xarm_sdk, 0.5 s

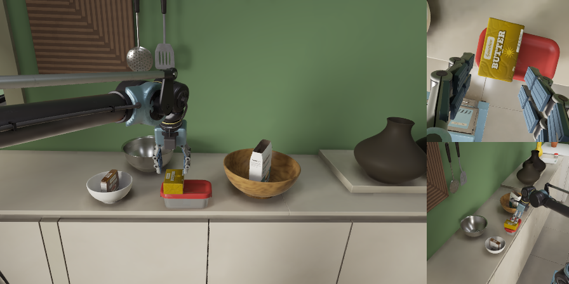R 712 -210 173, 32 1 -95, -1 -100 -1, 68. Camera -113 -283 591, 92 -6 -38, -5 -100 4
arm.set_servo_cartesian([712.5, -209.8, 172.5, -179.5, -18.6, -0.6])
arm.set_gripper_position(484)

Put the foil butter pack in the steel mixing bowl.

arm.set_servo_cartesian([727.1, -209.2, 147.9, -179.7, -18.7, -0.6])
arm.set_gripper_position(668)
